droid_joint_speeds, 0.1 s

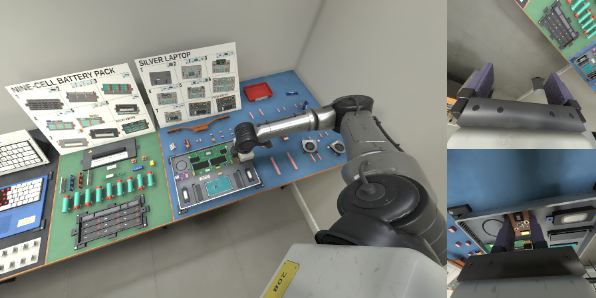R joints 30 66 -60 121 57 -79 172, 357 -333 25, 0 0 -100, -87 50 0, 29. L joints 125 60 -112 93 107 -98 31, 511 403 417, 0 0 -100, 0 -100 0, 94. Torso joints 384. Base. Head -48 62. Camera 203 -48 695, 31 -35 -88, -74 -67 0

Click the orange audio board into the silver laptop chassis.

[-0.01, 0.00, -0.01, 0.00, -0.01, 0.01, 0.01, 0.53, 0.00, 0.01, 0.00, 0.01, 0.00, 0.00, 0.00, 0.00, 0.003, 0.000, 0.000, 0.00, 0.00, 0.00]
